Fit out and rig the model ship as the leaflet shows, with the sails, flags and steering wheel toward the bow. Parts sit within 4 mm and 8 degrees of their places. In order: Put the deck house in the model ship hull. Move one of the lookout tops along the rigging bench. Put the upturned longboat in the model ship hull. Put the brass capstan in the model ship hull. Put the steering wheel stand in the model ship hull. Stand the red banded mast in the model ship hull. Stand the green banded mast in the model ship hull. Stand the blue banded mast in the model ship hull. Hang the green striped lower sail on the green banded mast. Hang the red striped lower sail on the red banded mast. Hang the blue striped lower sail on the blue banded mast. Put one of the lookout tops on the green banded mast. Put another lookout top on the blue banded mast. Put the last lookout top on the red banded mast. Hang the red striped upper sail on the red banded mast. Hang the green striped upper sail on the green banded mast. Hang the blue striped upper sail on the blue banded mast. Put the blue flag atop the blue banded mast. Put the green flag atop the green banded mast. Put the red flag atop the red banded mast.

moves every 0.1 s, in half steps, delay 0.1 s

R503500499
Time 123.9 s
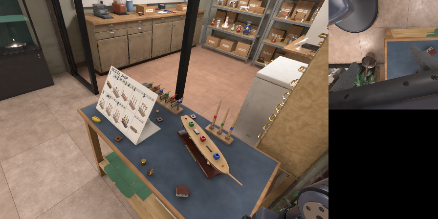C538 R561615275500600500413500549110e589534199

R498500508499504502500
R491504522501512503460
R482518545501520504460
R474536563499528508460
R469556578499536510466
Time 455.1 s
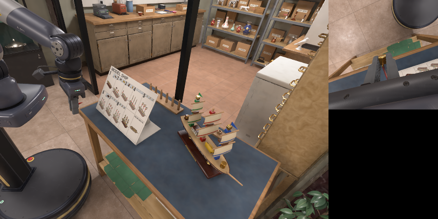C538 R426607375489599491433500574015e361514404

B534433556
B534433556
B534434555
B533435554
B533436555
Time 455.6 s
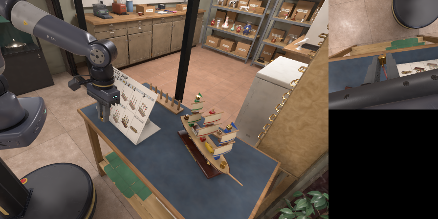C538 R455607367491599489419499558015e385514383

B531437553
B530439551
B530441550
B529444547
B527446546
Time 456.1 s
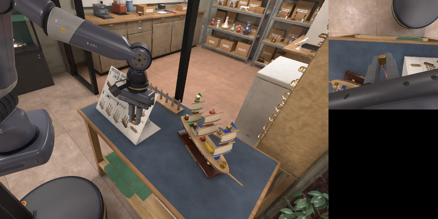C538 R482607366494599487409500541015e411514367

B525448544
B524452540
B523454538
B521457536
B518461533
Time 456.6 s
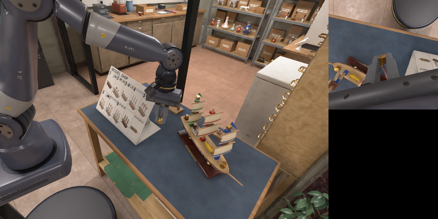C538 R505607369496599486403500526015e434514359

B516465529
B515469526
B513473522
B511477519
B509481516
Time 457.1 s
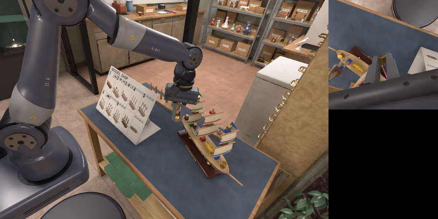C538 R519607373497599486401500515015e450514355

B507486512
B504490508
B502495504
hold
hold
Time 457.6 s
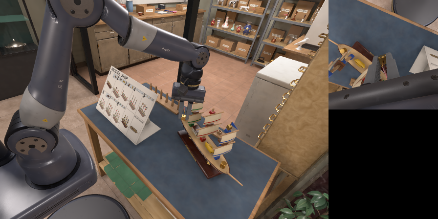C538 R524607375498599486401499511015e456514354

hold
hold
R506492502501512498500
R513484506503526497500
R520482510503542497500
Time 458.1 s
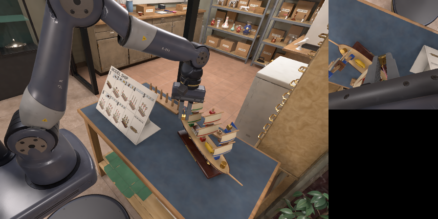C538 R525606376498599486401500515015e456514354

R527484515504556495500
R532488519506566494500
R536492520506570494500
R536494518506572495500
R538494520507574498500
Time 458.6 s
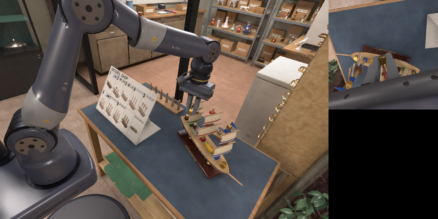C538 R532602380497600492422503563015e461517355

R536496520507574498500
R536498520505574497500
R536498520504574499500
R535498522506574502500
R536500520506574502500
